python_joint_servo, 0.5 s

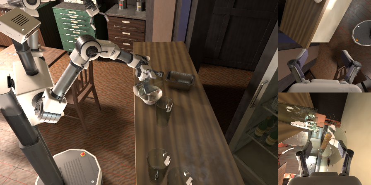R joints 143 -2 90 -82 -105 21, 535 -441 187, -26 -96 8, 30 0 95, 76. L joints 170 14 88 12 -63 79, 554 263 208, 34 -38 -86, -93 -2 -36, 96. Torso joints 768. Camera 146 -1063 779, 35 67 -66, 88 -47 0
right.servo_j([2.493, -0.041, 1.574, -1.433, -1.835, 0.365])
right.gripper.move(0.076)
left.servo_j([2.969, 0.239, 1.531, 0.210, -1.108, 1.372])
left.gripper.move(0.096)
torso.move(0.768)

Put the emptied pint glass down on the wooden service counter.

right.servo_j([2.584, 0.115, 1.414, -1.405, -1.791, 0.476])
right.gripper.move(0.066)
